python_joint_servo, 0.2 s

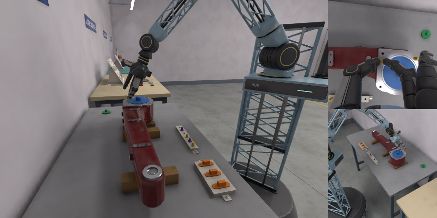R joints 42 38 -8 101 23 21 57, 596 -574 210, 30 -25 -92, -58 -81 3, 5, tips 0 -17 175, 30 107 171, 0 11 177, -30 95 177. Torso joints 572. Camera 1149 125 441, -72 -60 -34, -64 76 1
arm.servo_j([0.736, 0.662, -0.139, 1.756, 0.402, 0.358, 1.004])
arm.gripper.move(0.005)
arm.move_thumb(0.000, -0.017, 0.175)
arm.move_index(0.030, 0.107, 0.171)
arm.move_middle(0.000, 0.011, 0.177)
arm.move_ring(-0.030, 0.095, 0.177)
torso.move(0.572)

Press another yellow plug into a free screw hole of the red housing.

arm.servo_j([0.738, 0.684, -0.136, 1.747, 0.402, 0.334, 1.018])
arm.gripper.move(0.000)
arm.move_thumb(0.000, 0.005, 0.165)
arm.move_index(0.030, 0.108, 0.171)
arm.move_middle(0.000, -0.021, 0.159)
arm.move_ring(-0.030, 0.094, 0.177)
